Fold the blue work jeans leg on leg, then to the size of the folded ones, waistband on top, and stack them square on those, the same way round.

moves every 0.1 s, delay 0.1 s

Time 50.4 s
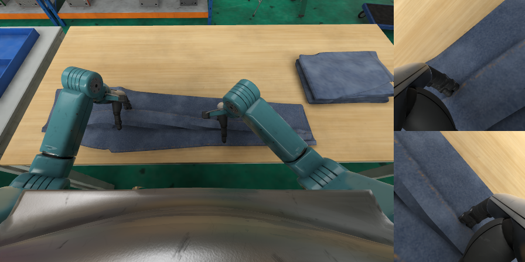C563 R520639317501594467498533594096t515487623i521601626m504606625e573603262 L428639328500594466502466406096t515512623i521395624m504394625e410602253 E500563

R501500489 L501500483
R500499489 L501499483
R499499488 L500499483
R500499488 L500499483
R500499488 L500499483
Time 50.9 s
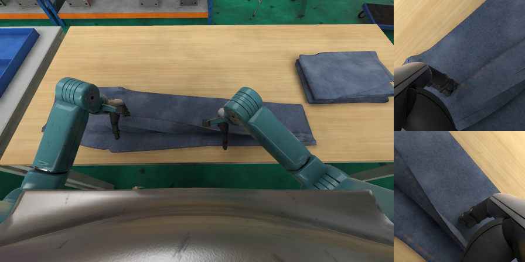C563 R520639311501594467498534594096t515487623i521601626m504606625e575604258 L429638319500594466502466406096t515512623i521395624m504394625e408604245 E500563

R500499488 L500498483
R500498488 L500498483
R501498487 L500498483
R501498487 L501498483
R500497488 L501498484
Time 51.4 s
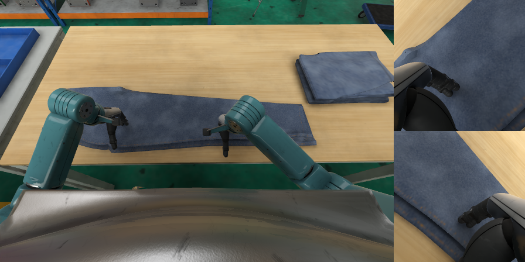C563 R521638304501594467498534594096t515487623i521601626m504606625e577605254 L429637309500594466502466406096t515512623i521395624m504394625e406604237 E500563

R500498489 L500498485
R500498491 L500498488
R500499493 L500498492
L500499496
R500500499
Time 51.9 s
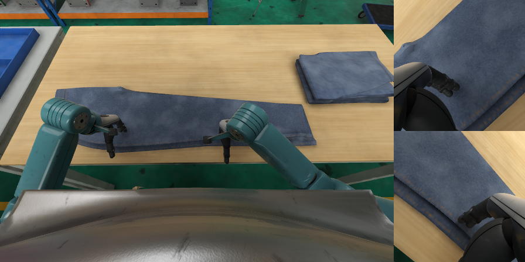C563 R521637299501594466498534594096t515487623i521601626m504606625e577606252 L429636303500594466502466406096t515512623i521395624m504394625e405604232 E500563

hold
hold
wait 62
R505497501 L495497501
R512494502 L488494503
R520491504 L481491506
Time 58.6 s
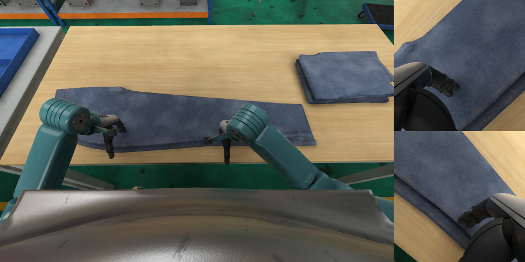C563 R522636300501594466498534594096t515487623i521601626m504606625e579605252 L428635303500594466503466406096t515512623i521395624m504394625e404603232 E500563

R526489505e521492501 L476489507
R532488507 L470489509
R536490508 L466491510
R538495507 L465495511
R539498507 L465498511
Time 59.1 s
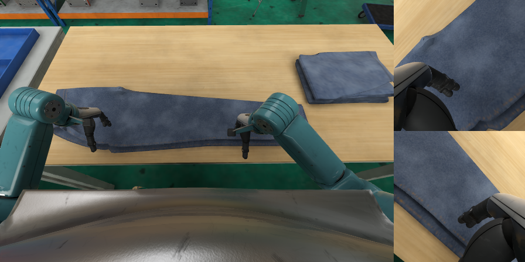C563 R538631303501594466498534594096t515487623i521601626m504606625e592601250 L412630308500594466502466406096t515512623i521395624m504394625e396599235 E500563

R540500508 L465499511
R540500508 L464500511
R540500507 L464500511
R540501507 L465500511
R540501508 L465500511
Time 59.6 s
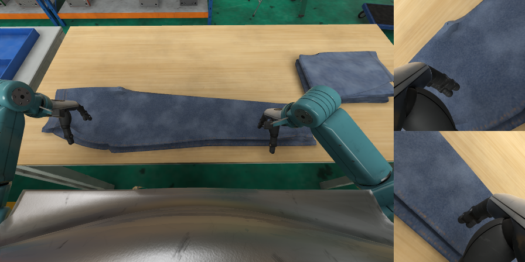C563 R560631307501594466498534594096t515487623i521601626m504606625e606593245 L393630314501594466502466406096t515512623i521395624m504394625e390593239 E500563

R540501508 L464501511
R540501507 L464501512
R540501507 L466501512
R537502507 L469501510
R532502506 L473501509
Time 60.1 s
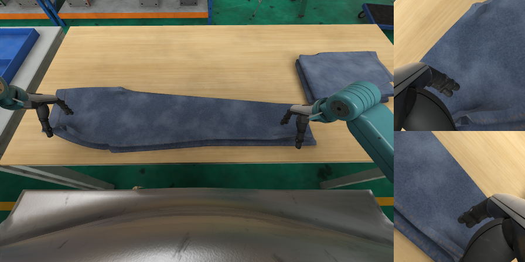C563 R581631311501594466498534594096t515487623i521601626m504606625e615584240 L374631320501594466502466406096t515512623i521395624m504394625e385588245 E500563

R524501504 L479501507
R517501503 L486501505
R509501502 L493500502
hold
hold
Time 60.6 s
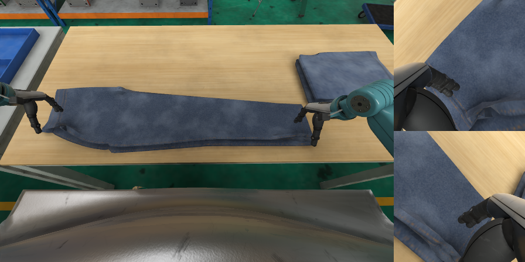C563 R591632313501594466498534594096t515487623i521601626m504606625e618582239 L366631322500594466502466406096t515512623i521395624m504394625e384586248 E500563

L500500500
hold
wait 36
R501503499 L501504500
R502507497 L501508500
R502510495 L502511498
